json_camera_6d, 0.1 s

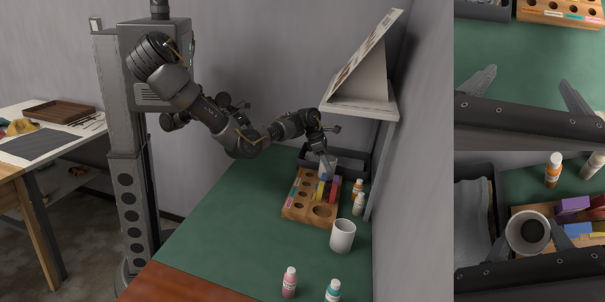R 401 50 1166, 46 85 26, -31 43 -85, 61. L 97 -43 1289, 54 84 3, -54 37 -75, 110. Base. Camera 668, 1 -89 -45
{"right": {"position": [0.401, 0.050, 1.166], "rotation": [0.832, -0.313, -0.458, -0.307, 0.428, -0.850], "gripper": 0.061}, "left": {"position": [0.097, -0.043, 1.289], "rotation": [0.642, -0.393, -0.658, -0.543, 0.373, -0.752], "gripper": 0.110}, "base": [0.000, 0.000, 0.000]}

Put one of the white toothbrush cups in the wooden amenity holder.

{"right": {"position": [0.414, 0.053, 1.162], "rotation": [0.831, -0.315, -0.459, -0.307, 0.430, -0.849], "gripper": 0.056}, "left": {"position": [0.097, -0.043, 1.289], "rotation": [0.642, -0.393, -0.658, -0.544, 0.372, -0.752], "gripper": 0.110}, "base": [0.000, 0.000, 0.000]}
